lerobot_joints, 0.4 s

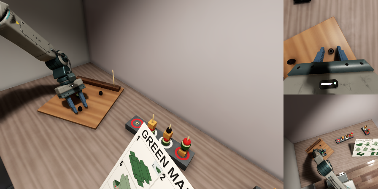R joints -24 51 -6 94 -33 49 -50, 591 74 33, 4 -50 -86, -100 -8 0, 43. Torso joints 585. Base. Camera 363 -480 547, 61 51 -61, 68 -72 8
{"j1.pos": -23.8, "j2.pos": 50.6, "j3.pos": -6.1, "j4.pos": 93.6, "j5.pos": -33.0, "j6.pos": 49.2, "j7.pos": -50.0, "grip.pos": 39, "t1.pos": 584.7, "forward.pos": 0.0, "left.pos": 0.0, "turn_left.pos": 0.0}

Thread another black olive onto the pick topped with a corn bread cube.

{"j1.pos": -23.5, "j2.pos": 51.0, "j3.pos": -5.8, "j4.pos": 93.2, "j5.pos": -32.8, "j6.pos": 49.3, "j7.pos": -50.4, "grip.pos": 13, "t1.pos": 584.7, "forward.pos": 0.0, "left.pos": 0.0, "turn_left.pos": 0.0}
